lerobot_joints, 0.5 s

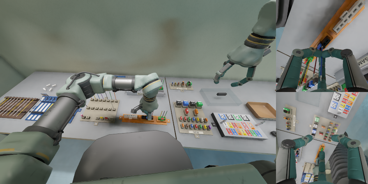R joints 137 70 -119 106 -117 127 10, 395 -427 288, 0 0 -100, -93 36 0, 58, tips 0 -37 146, 32 19 147, -32 18 147. L joints 80 1 -88 104 -137 113 124, 373 -92 73, -1 -3 -100, 52 85 -3, 0, tips 0 6 131, 6 -3 132, -6 -4 132. Torso joints 317. Base. Camera 104 -10 570, 67 -6 -74, -9 -100 0
{"right_j1.pos": 137.4, "right_j2.pos": 70.1, "right_j3.pos": -118.5, "right_j4.pos": 106.3, "right_j5.pos": -116.6, "right_j6.pos": 127.4, "right_j7.pos": 10.1, "right_grip.pos": 41, "right_thumb_x.pos": 0.0, "right_thumb_y.pos": -37.1, "right_thumb_z.pos": 146.4, "right_index_x.pos": 32.3, "right_index_y.pos": 18.9, "right_index_z.pos": 146.7, "right_middle_x.pos": -31.5, "right_middle_y.pos": 18.4, "right_middle_z.pos": 146.6, "left_j1.pos": 79.6, "left_j2.pos": 1.3, "left_j3.pos": -88.2, "left_j4.pos": 103.9, "left_j5.pos": -136.6, "left_j6.pos": 112.7, "left_j7.pos": 123.9, "left_grip.pos": 0, "left_thumb_x.pos": 0.0, "left_thumb_y.pos": 6.1, "left_thumb_z.pos": 131.4, "left_index_x.pos": 6.4, "left_index_y.pos": -3.0, "left_index_z.pos": 132.1, "left_middle_x.pos": -6.3, "left_middle_y.pos": -3.5, "left_middle_z.pos": 132.2, "t1.pos": 317.1, "forward.pos": 0.0, "left.pos": 0.0, "turn_left.pos": 0.0}

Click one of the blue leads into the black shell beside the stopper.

{"right_j1.pos": 137.1, "right_j2.pos": 70.0, "right_j3.pos": -118.6, "right_j4.pos": 105.8, "right_j5.pos": -116.5, "right_j6.pos": 127.2, "right_j7.pos": 9.9, "right_grip.pos": 41, "right_thumb_x.pos": 0.0, "right_thumb_y.pos": -37.2, "right_thumb_z.pos": 146.3, "right_index_x.pos": 32.1, "right_index_y.pos": 18.8, "right_index_z.pos": 146.7, "right_middle_x.pos": -31.4, "right_middle_y.pos": 17.8, "right_middle_z.pos": 146.1, "left_j1.pos": 76.5, "left_j2.pos": 1.3, "left_j3.pos": -90.4, "left_j4.pos": 102.2, "left_j5.pos": -138.7, "left_j6.pos": 110.1, "left_j7.pos": 123.8, "left_grip.pos": 14, "left_thumb_x.pos": 0.0, "left_thumb_y.pos": -11.9, "left_thumb_z.pos": 115.1, "left_index_x.pos": -19.5, "left_index_y.pos": 8.8, "left_index_z.pos": 102.8, "left_middle_x.pos": 18.8, "left_middle_y.pos": 10.5, "left_middle_z.pos": 102.3, "t1.pos": 317.0, "forward.pos": 0.0, "left.pos": 0.0, "turn_left.pos": 0.0}
